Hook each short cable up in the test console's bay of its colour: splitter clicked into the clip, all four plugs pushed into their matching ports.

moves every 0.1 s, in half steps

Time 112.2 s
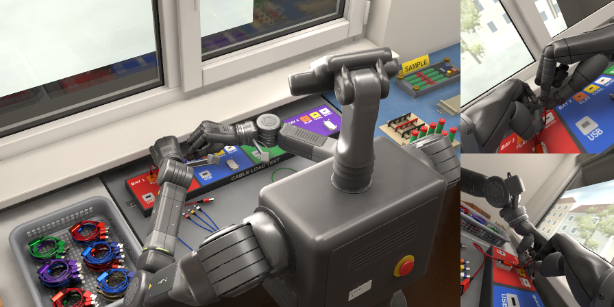C541 R473762550423563487439422486000t515540625i516553626m506544566r490541559l478541554e590748523 L462769555498586551532549419005t517467606i518438608m506456574r490460566l479461560e460756434

L513514507
L515514507t501501501
L515514507t502501501
hold
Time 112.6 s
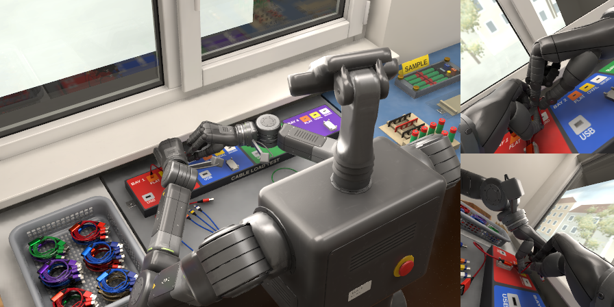C541 R473762550424563487438422486000t515538626i516553626m506544566r490541559l478541554e590748523 L464772556498586551532549419005t515468606i518438608m506456574r490460566l479461560e462757435

L508506501t504501501
hold
Lt505501500
Lt506500500
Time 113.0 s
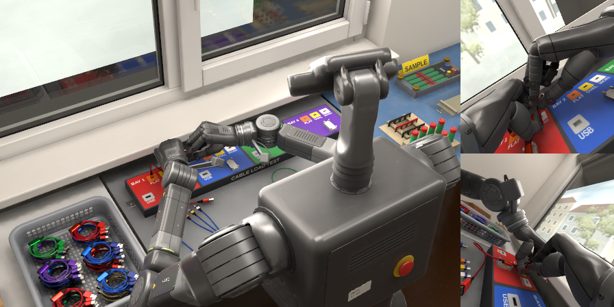C541 R473762550423563487438422486000t515537626i517552626m506544566r490541559l478541554e590748523 L464772556498586551531548418006t515468607i518438608m506456574r490460566l479461560e462757435

hold
Lt506500500
L506500501t506500500
Ri501493498 L502494498
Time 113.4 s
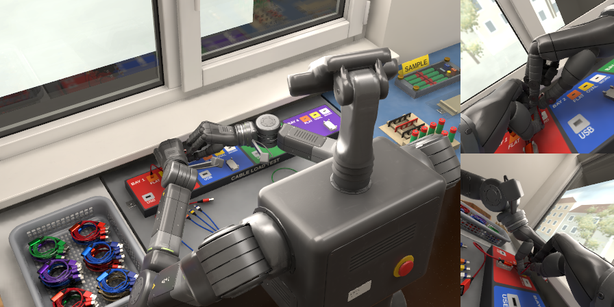C541 R473762550423563487438422486000t515537626i517551626m506544566r490541559l478541554e590748523 L464772556498586550531548418005t516468606i518438608m506456574r490460566l479461560e462757435

L495488494t507500500
L489480491
L485474489t505500500
L485470489
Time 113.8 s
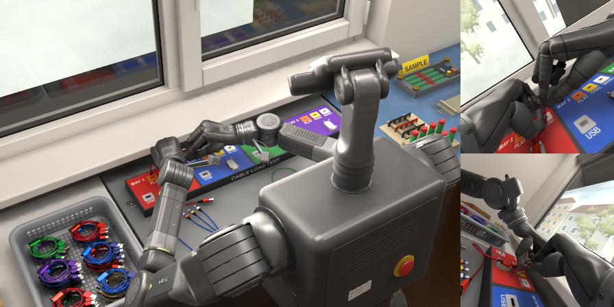C541 R473761550423563487439422486000t515537626i517551625m506544566r490541559l478541554e590748523 L462769555499586551531549418006t522468606i518438608m506456574r490460566l479461560e460756434

L487476489t498500500
Lt496500500
Lt496500500
Lt497500500
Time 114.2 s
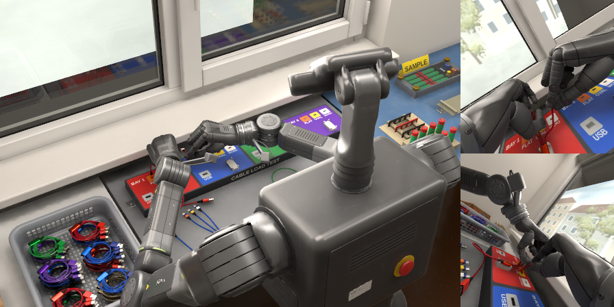C541 R473762550423563487439422486000t515537626i517551625m506544566r490541559l478541554e590748523 L460767554498586551532549419006t519468606i518438608m506456574r490460566l479461560e458755433

hold
hold
hold
L485478489
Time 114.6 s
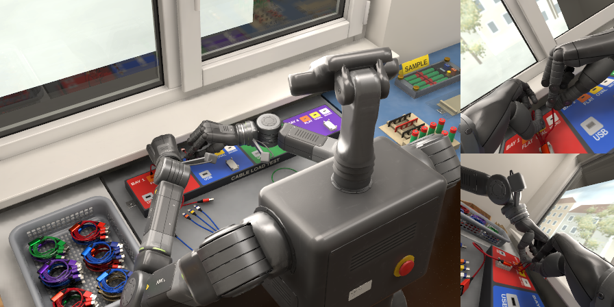C541 R473762550423563487439422486000t515537626i517551625m506544566r490541559l478541554e590748523 L460767554498586551532549419006t518468606i518438608m506456574r490460566l479461560e458755433

L468458479
L444452465492498503500e444464483
L427464455482496504500
L417476446474494506500
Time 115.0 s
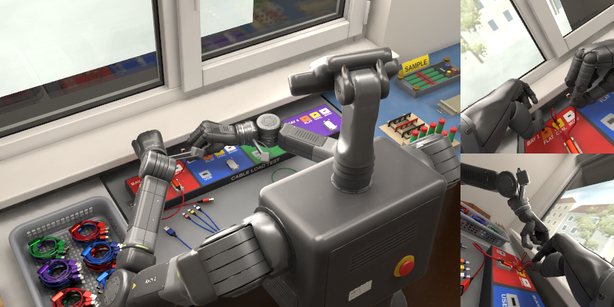C541 R473762550423563487439422486000t515537626i517551625m506544566r490541559l478541554e590748523 L450759547496589546532545416006t518468606i518438608m506456574r490460566l479461560e448749429

R500498498498500500500 L415488446469492507500
R498496500484502500500 L419512451465490507500
R496496500470504501500 L430538462463490508500
R494494503462504502500e490500499 L454552478469492507500
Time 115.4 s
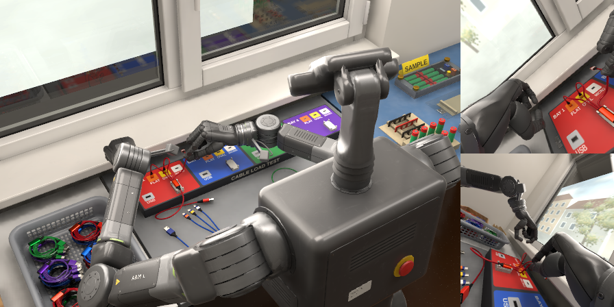C541 R472761550423561482439421496000t515537626i517551625m506544566r490541559l478541554e589748523 L433762537489597523536525410006t518468606i518438608m506456574r490460566l479461560e440742427

R494496501460504500500 L475550490476494506500
R494494501460504498500 L494530499486496505500
R494496501459506496500
R494496501461506494500 L502498500
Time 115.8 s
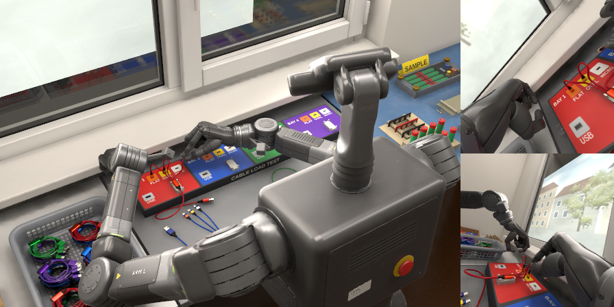C541 R471761550423554467438424521000t515537626i517551625m506544566r490541559l478541554e587748523 L429769535485598511538516409006t518468606i518438608m506456574r490460566l479461560e441741430

R494498501461504490500 L502498498
R492498501460504486500
R492498501462504483500
R494498501462504483500e502474522
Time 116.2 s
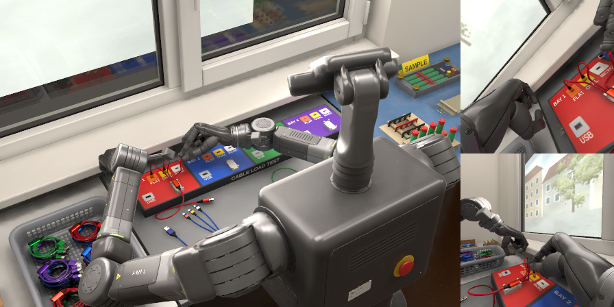C541 R469761550427550454433439542000t515537626i517551625m506544566r490541559l478541554e587746525 L429769535485598512538516409006t518468606i518438608m506456574r490460566l479461560e441741430

R494498501464504483500
R494500501464504483500
R494500499468504485500
R498498500481502490500
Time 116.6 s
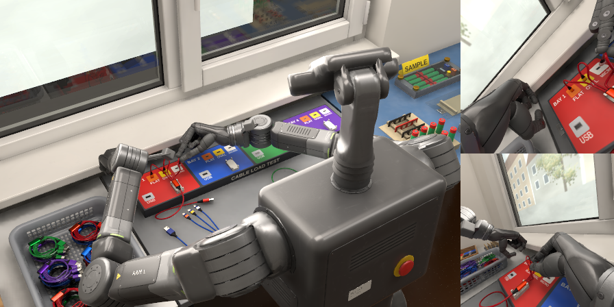C541 R468761550430545444428460557000t515537626i517551625m506544566r490541559l478541554e587740529 L429769535485598512538516409006t518468606i518438608m506456574r490460566l479461560e441741430

hold
Ri501493498
hold
hold
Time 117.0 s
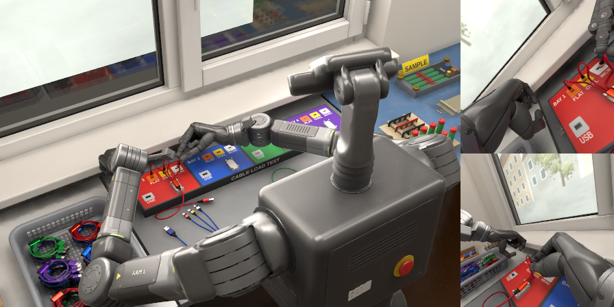C541 R468761550431545443427463558000t515537626i517551626m506544566r490541559l478541554e587739530 L429769535485598512538516409006t518468606i518438608m506456574r490460566l479461560e441741430

hold
hold
hold
R500496496
hold
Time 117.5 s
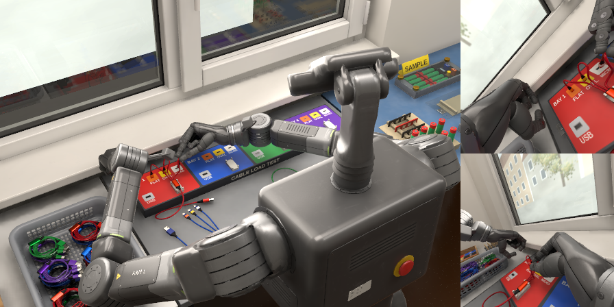C541 R467761549431545443427463558000t515537626i517551626m506544566r490541559l478541554e587739530 L429769535485598512538516409006t518468606i518438608m506456574r490460566l479461560e441741430

hold
R500498500
hold
hold
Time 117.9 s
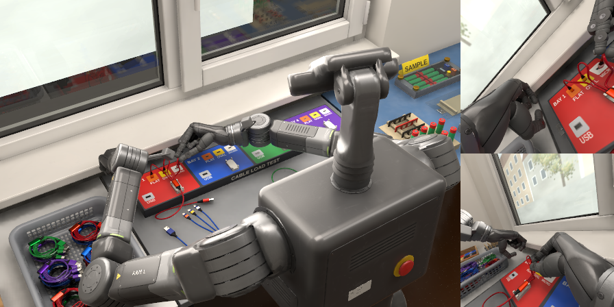C541 R467761549431545443427463558000t515537626i517551626m506544566r490541559l478541554e586739530 L429769535485598512538516409006t518468606i518438608m506456574r490460566l479461560e441741430

hold
R500498504492498497500
R497498508485496491500
R495498511483494488500
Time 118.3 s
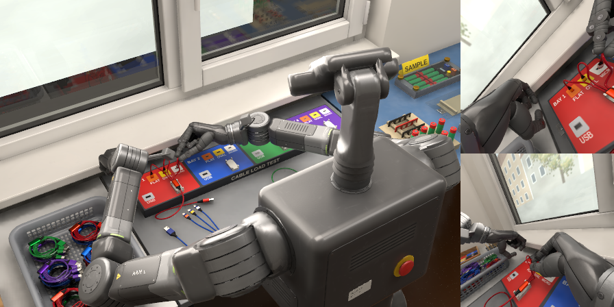C541 R467761550433544440426468559000t515537626i517551626m506544566r490541559l478541554e585738531 L429769535485598512538516409006t518468606i518438608m506456574r490460566l479461560e441741430

R495498511483494488500
R497498510483494490500
R497498508485494489500
R498498504489496493500
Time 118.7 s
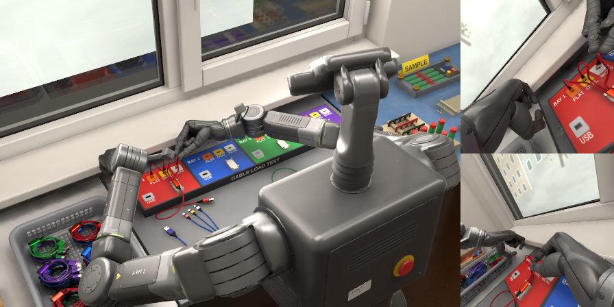C541 R466761552440541432421482559000t515537626i517551626m506544566r490541559l478541554e580734533 L429769535485598512538516409006t518468606i518438608m506456574r490460566l479461560e441741430

hold
hold
hold
hold
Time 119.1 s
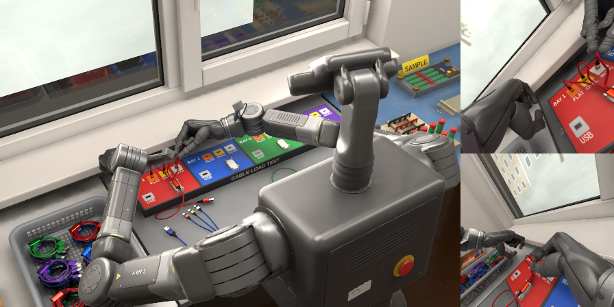C541 R466761552441540430420484558000t515537626i517551626m506544566r490541559l478541554e579733533 L429769535485598512538516409006t518468606i518438608m506456574r490460566l479461560e441741430

R502498500
hold
R502498500
hold
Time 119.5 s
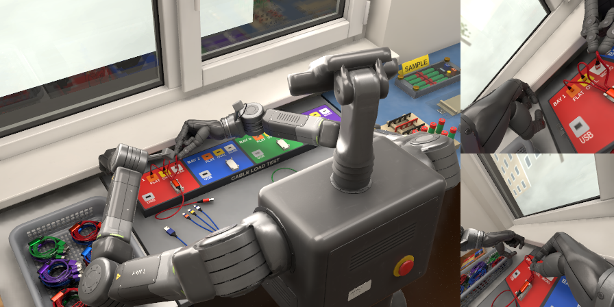C541 R466761553441540430420484558000t515537626i517551626m506544566r490541559l478541554e579733533 L429769535485598512538516409006t518468606i518438608m506456574r490460566l479461560e441741430

hold
hold
R502498502
R502498504
R503498506
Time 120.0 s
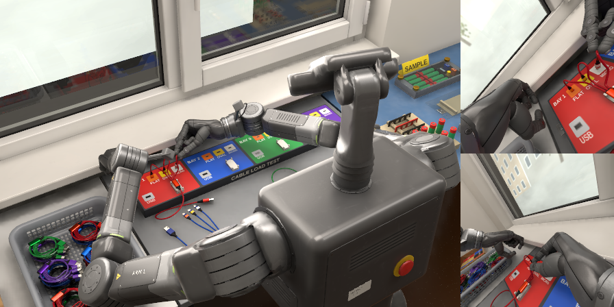C541 R466761553441540430420484558000t515537626i517551626m506544566r490541559l478541554e578733533 L429769535485598512538516409006t518468606i518438608m506456574r490460566l479461560e441741430

R503498506
R502500504
R502502502
hold
